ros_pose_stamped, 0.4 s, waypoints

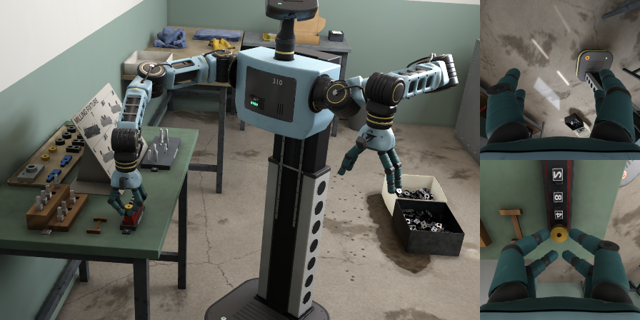R 577 -146 72, 0 0 -100, -60 80 0, 26, tips 19 -21 130, 19 21 131, -19 11 127, -19 -11 128. L 329 474 317, 0 0 -100, 0 -100 0, 112, tips 19 66 131, 19 -66 131, -19 -66 131, -19 66 131. Base. Camera 1428 949 867, -71 -57 -41, -64 76 5
right_pose: {position: {x: 0.5768, y: -0.1456, z: 0.0724}, orientation: {x: -0.317, y: 0.948, z: -0.002, w: 0.002}}
right_gripper: {position: 0.0262}
right_thumb: {thumb_x: 0.0187, thumb_y: -0.0215, thumb_z: 0.1304}
right_index: {index_x: 0.0186, index_y: 0.0209, index_z: 0.1311}
right_middle: {middle_x: -0.0186, middle_y: 0.0110, middle_z: 0.1274}
right_ring: {ring_x: -0.0186, ring_y: -0.0109, ring_z: 0.1277}
left_pose: {position: {x: 0.3294, y: 0.4736, z: 0.3174}, orientation: {x: 1.000, y: 0.000, z: -0.001, w: 0.001}}
left_gripper: {position: 0.1117}
left_thumb: {thumb_x: 0.0186, thumb_y: 0.0661, thumb_z: 0.1310}
left_index: {index_x: 0.0186, index_y: -0.0662, index_z: 0.1310}
left_middle: {middle_x: -0.0186, middle_y: -0.0662, middle_z: 0.1310}
left_ring: {ring_x: -0.0186, ring_y: 0.0661, ring_z: 0.1310}
base: {forward: 0.0000, left: 0.0000, turn_left: 0.000}

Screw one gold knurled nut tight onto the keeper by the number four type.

right_pose: {position: {x: 0.5662, y: -0.1387, z: 0.0717}, orientation: {x: -0.614, y: 0.789, z: -0.001, w: 0.002}}
right_gripper: {position: 0.0070}
right_thumb: {thumb_x: 0.0188, thumb_y: -0.0150, thumb_z: 0.1293}
right_index: {index_x: 0.0186, index_y: 0.0115, index_z: 0.1282}
right_middle: {middle_x: -0.0186, middle_y: 0.0102, middle_z: 0.1282}
right_ring: {ring_x: -0.0186, ring_y: -0.0102, ring_z: 0.1285}
left_pose: {position: {x: 0.3291, y: 0.4729, z: 0.3177}, orientation: {x: 1.000, y: 0.000, z: -0.001, w: 0.000}}
